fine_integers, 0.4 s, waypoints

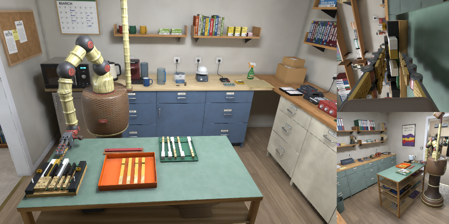R 580 -188 45, 100 0 -10, -10 0 -100, 30. Base. Camera 1715 334 853, -90 10 -42, 10 99 2
58001,-18823,4515,-12783,12806,-11590,2970,0,0,0

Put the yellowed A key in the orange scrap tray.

61401,-18862,4217,-12723,12848,-11515,2971,2,0,1
